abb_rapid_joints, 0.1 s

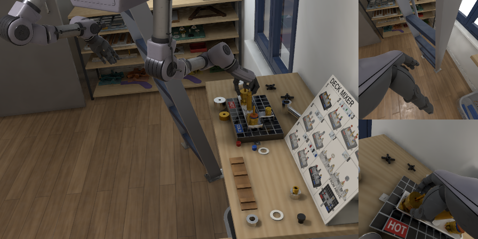R joints -14 -5 90 -40 -58 68, 363 -314 91, 0 1 -100, 59 -81 -1, 37, tips 13 20 124, 23 73 125, 5 71 124, -12 42 56, -28 40 51. L joints -61 5 139 3 -49 58, 157 249 218, 9 -53 -84, -70 -63 33, 96, tips 15 12 123, 26 -105 124, 5 -106 125, -16 -106 122, -40 -102 103. Torso joints 734. Base. Camera -828 -941 867, 63 54 -56, 60 -80 -10
T_ROB_R: MoveAbsJ [-13.5,-5.4,89.6,-40.1,-57.6,68.2], vmax, fine, tool0;
T_ROB_R: g_MoveTo 36.7;
T_ROB_R: Set_thumb [13.0,20.1,124.0];
T_ROB_R: Set_index [22.8,72.7,125.4];
T_ROB_R: Set_middle [5.0,70.8,124.5];
T_ROB_R: Set_ring [-11.7,42.4,55.8];
T_ROB_R: Set_little [-27.7,39.9,51.3];
T_ROB_L: MoveAbsJ [-60.5,4.6,139.4,3.3,-49.0,58.2], vmax, fine, tool0;
T_ROB_L: g_MoveTo 96.0;
T_ROB_L: Set_thumb [15.0,12.0,123.1];
T_ROB_L: Set_index [25.9,-105.4,124.4];
T_ROB_L: Set_middle [5.0,-106.2,125.3];
T_ROB_L: Set_ring [-16.1,-106.3,121.7];
T_ROB_L: Set_little [-39.7,-102.0,103.2];
Set_torso [733.8];
Set_base [0.0,0.0,0.0];

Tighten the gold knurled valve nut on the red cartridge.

T_ROB_R: MoveAbsJ [-6.4,-8.0,82.2,-46.2,-74.2,92.8], vmax, fine, tool0;
T_ROB_R: g_MoveTo 22.9;
T_ROB_R: Set_thumb [19.0,32.6,121.8];
T_ROB_R: Set_index [21.9,63.2,123.5];
T_ROB_R: Set_middle [5.0,67.6,123.6];
T_ROB_R: Set_ring [-11.5,41.7,56.1];
T_ROB_R: Set_little [-27.4,39.9,51.2];
T_ROB_L: MoveAbsJ [-60.5,4.6,139.4,3.4,-49.1,58.1], vmax, fine, tool0;
Set_base [0.2,0.1,0.0];
